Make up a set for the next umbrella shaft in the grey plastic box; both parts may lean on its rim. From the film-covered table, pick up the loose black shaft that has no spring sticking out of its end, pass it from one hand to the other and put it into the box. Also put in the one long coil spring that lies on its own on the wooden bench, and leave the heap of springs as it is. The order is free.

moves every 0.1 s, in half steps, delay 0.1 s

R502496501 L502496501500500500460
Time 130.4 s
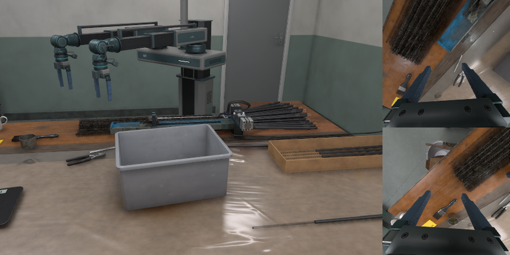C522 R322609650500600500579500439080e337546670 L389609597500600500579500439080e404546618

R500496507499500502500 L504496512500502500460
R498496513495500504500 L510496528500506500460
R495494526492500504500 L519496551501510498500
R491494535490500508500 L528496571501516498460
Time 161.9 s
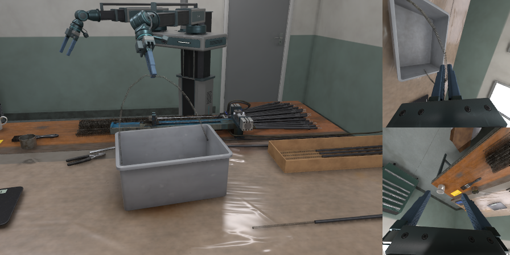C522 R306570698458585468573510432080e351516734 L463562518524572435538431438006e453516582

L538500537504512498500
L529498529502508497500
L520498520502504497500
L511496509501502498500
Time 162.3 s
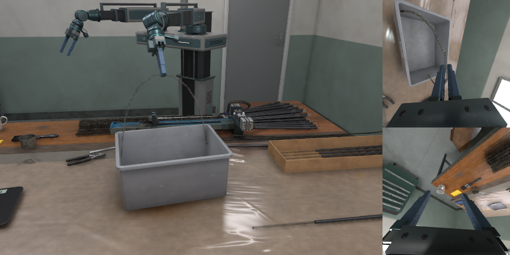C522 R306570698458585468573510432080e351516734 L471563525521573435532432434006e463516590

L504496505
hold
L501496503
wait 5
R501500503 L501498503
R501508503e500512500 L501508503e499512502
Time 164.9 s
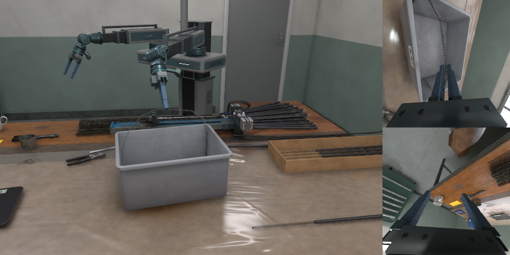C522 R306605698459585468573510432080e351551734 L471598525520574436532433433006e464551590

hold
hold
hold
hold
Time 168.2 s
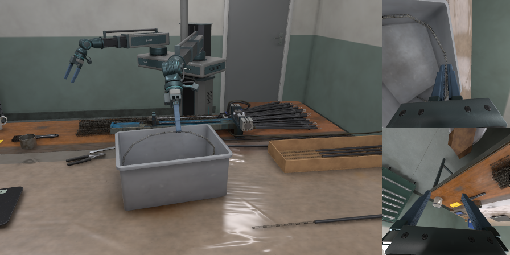C522 R306613698458585468573510432080e351561734 L485609491512578438507437422006e480561555

R501554503e493546496 L499554502e501546491
R501552503e495544497 L502552501e500544493
R502552501e496544495 L502550501e501544496
R502550501e498544496 L501546503e499544497
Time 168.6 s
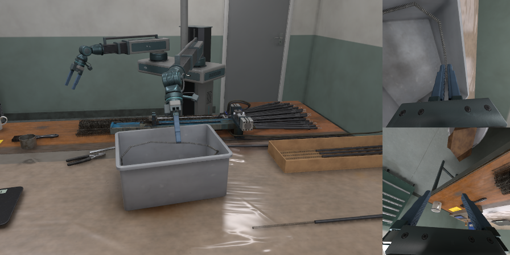C522 R306622698459586469573510432080e351568734 L485618491512579440507439421006e480568554

R501550503e498544499 L501546503e500544500
R501552503e497544498 L501548503e499544497
R501550503e497544498 L501548503e499544497
R500548500e498544499 L501546503e499544497
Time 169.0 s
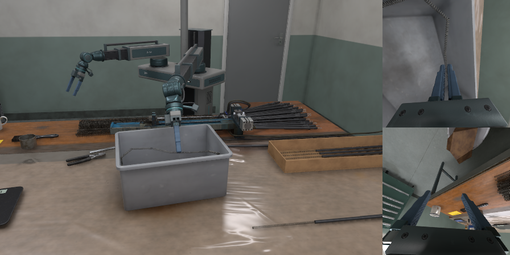C522 R306634698459586469573510432080e351581733 L485630491512579440507439421006e480581555

R501550503e498544499 L501548503e499544497
R501552503e497544498 L502548501e501544496
R501550503e497544498 L502548501e499544497
R500550500e498544499 L501548503e499544497
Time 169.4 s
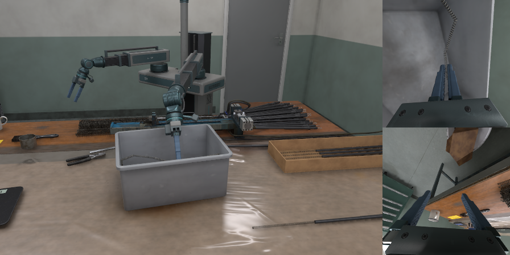C522 R306642698459586469573510432080e351589733 L485638491512579440507439421006e480588554

R500548500e498544499 L499546502e498544499
R501548503e500544500 L499544502e498544499
R501542503e503544502 L501540503e498544503
R501534503e505540503 L501530503e498540506
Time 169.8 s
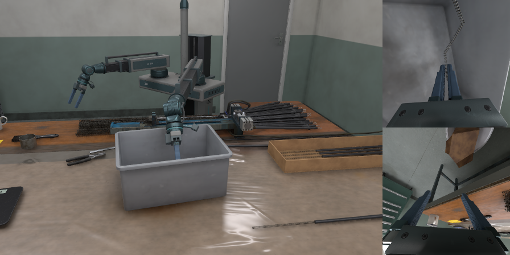C522 R306654698459585468573510432080e351601734 L485649491512578439507438422006e480601555

R502520501e502524501 L499516502e498524503
L501504503
L501496503
R499496502
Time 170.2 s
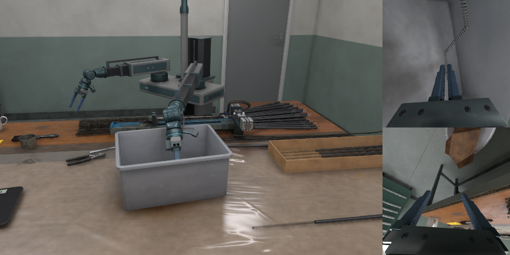C522 R306658698458585468573510432080e352604734 L485653491512578438507437422006e480604555

hold
hold
L502496501500500500520
hold
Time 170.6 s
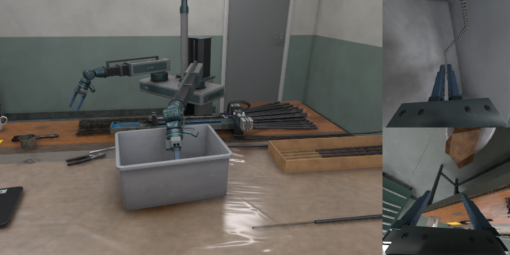C522 R306657698458585468573510432080e351604734 L485653491512578438507437422006e480604555

hold
hold
hold
hold
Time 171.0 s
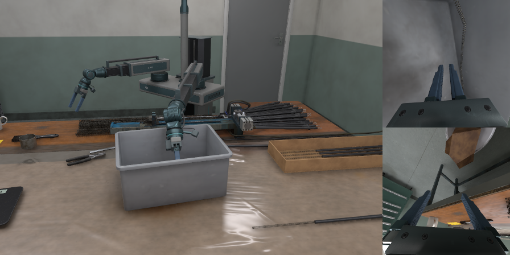C522 R306657698458585468573510432080e351604734 L485653491512578439507438422021e480604555

hold
hold
R501494503 L499492502
R501482503e500486500 L499480502e499486502
R501466503e500470500 L499464502e499470502
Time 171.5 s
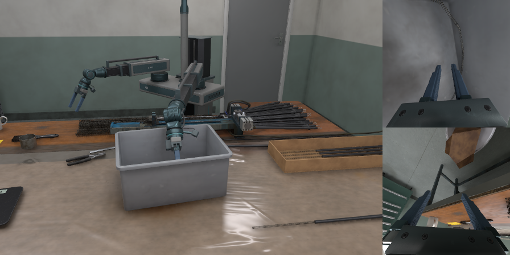C522 R306657698458585468573510432080e351604734 L485653491512578438507437422026e480604555

R502452501e502458501 L501450503e499458504
R500442500e505454503 L501438503e498454506
R499440502e505454503 L501438503e497454508
R501440503e505456503 L499438502e498456506
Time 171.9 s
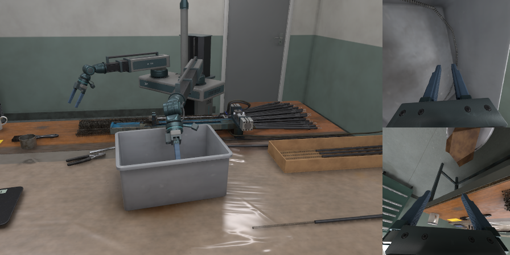C522 R306649698457584467573511432080e352596734 L485645491513577438507437423026e480596556

R501444503e502456501 L500442500e499456502
R502444501e500456500 L502442501e500456500
R499446502e500456500 L502444501e500456500
R501448503e498456499 L501448503e501456498
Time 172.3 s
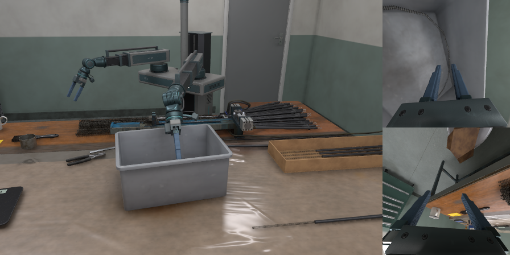C522 R306639698457584467573511432080e352586735 L485634491513576437507436424026e480586556

R501458503e493456496 L501458503e500456493
R502476501e494474494 L501474503e501474496
hold
hold
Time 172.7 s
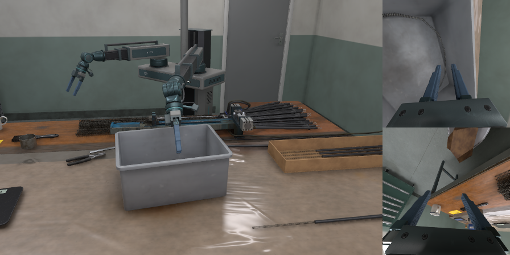C522 R306631698458585468573510432080e351577734 L485627491512578438507437422026e480577555

hold
hold
L512490503496500495510
L527482506492500490500
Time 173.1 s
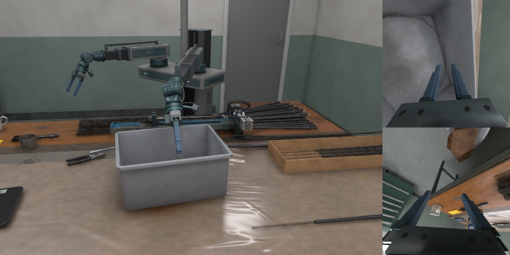C522 R306631698458585468573510432080e352578734 L486627491513578438507437422026e480578555

L544474512489500483500
L557468518487502477500
L567462525485502471500
L574456529485502468500
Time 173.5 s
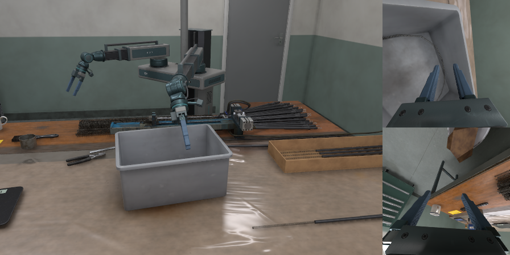C522 R306631698458585468573510432080e352578734 L496622494522570432497431428036e483578561

L574454537486502467500
L574456548490502467500
L573464560496500466500
L575474571504498469500
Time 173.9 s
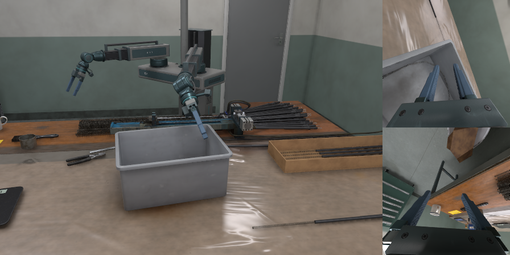C522 R306631698458585468573510432080e352578734 L511614503537557427478428434036e489578573

L572490581512494474500
L569504588519488479500
L560514590523486487500
L554524593527484492500
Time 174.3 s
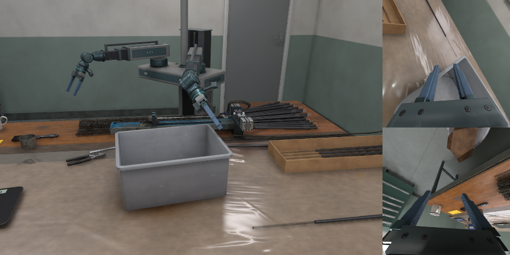C522 R306631698458585468573510432080e351578734 L528614523552557437471442424036e496578588

L551528598529482495500
L546530597530482498500
L544530601532482499500
L541528601532482502500
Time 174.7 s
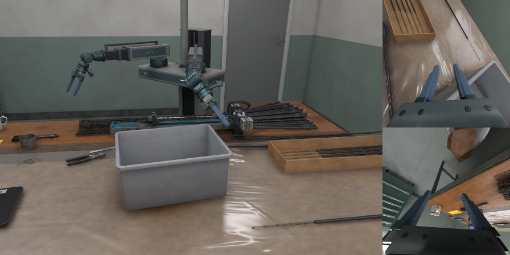C522 R306631698458585468573510432080e351578734 L538621544560568458480462410036e500578596

L538526602531482504500
L536522602531484504500
L533516599531484504500
L529514594528486504500
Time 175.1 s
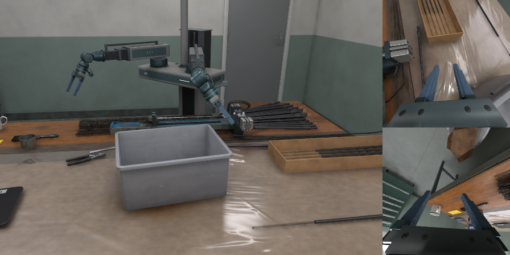C522 R306631698458585468573510432080e351578734 L544626563562576479491480402036e504578601

L527508580524488504500
L521504566519490503500
L513502549513492502500
L510500535509494501500
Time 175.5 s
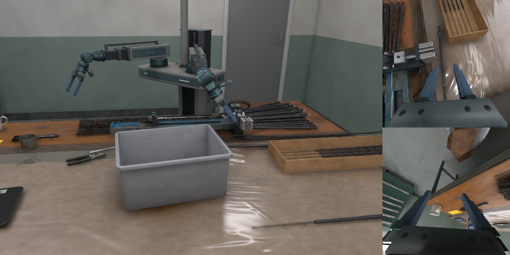C522 R306631698458585468573510432080e351578734 L549628580560580498500497400036e510578607

L506498520504496501500
hold
hold
hold
hold
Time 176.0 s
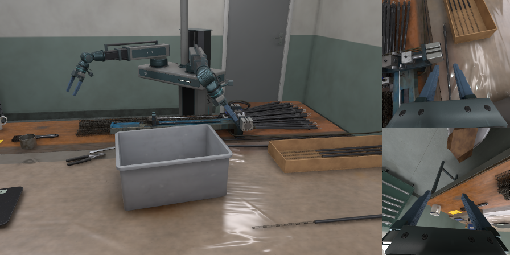C522 R306631698458585468573510432080e351578734 L550628582560580501502499400036e510578607

L502498501
hold
hold
L502496501
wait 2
L501498503
R501504503e500508500 L501506503e501508498
R501518503e500520500 L501518503e501520498
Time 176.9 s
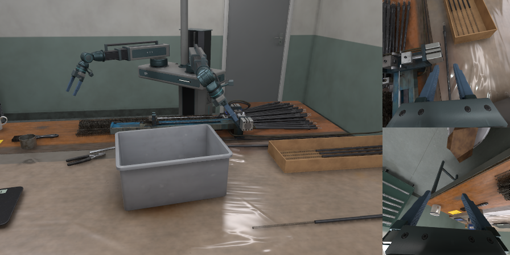C522 R306631698458585468573510432080e351578734 L550628582560580501502499400036e511578607

R499532502e498534499 L502532501e499534497
R499544502e495542497 L500544500e504542498
R501554503e493544496 L499554502e507544497
R501554503e493544496 L501554503e506544499
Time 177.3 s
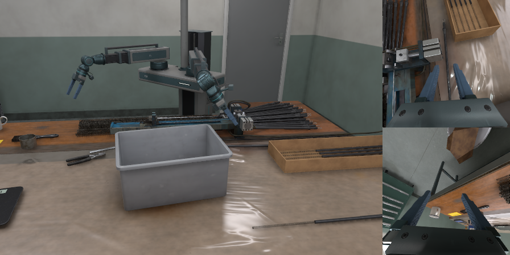C522 R306638698458585468573510432080e351584734 L550635582560580501502499400036e511584607

R501552503e497544498 L501550503e504544498
R502552501e498544499 L501550503e501544498
R502550501e498544499 L499550502e501544498
R499550502e498544499 L500550500e501544498
